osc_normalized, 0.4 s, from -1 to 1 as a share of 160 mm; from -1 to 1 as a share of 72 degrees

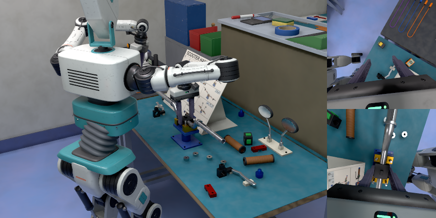R 308 -254 115, 2 -1 -100, -86 51 -2, 50. L 499 178 239, -3 25 -97, 99 12 0, 81. Base. Camera -1111 -1115 930, 75 52 -41, 55 -83 -5

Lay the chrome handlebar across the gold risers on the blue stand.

[-0.002, 0.005, -0.038, 0.000, 0.000, 0.000, 0.38, 0.000, 0.000, 0.000, 0.000, 0.000, 0.000, -0.27, 0.000, 0.000, 0.000]
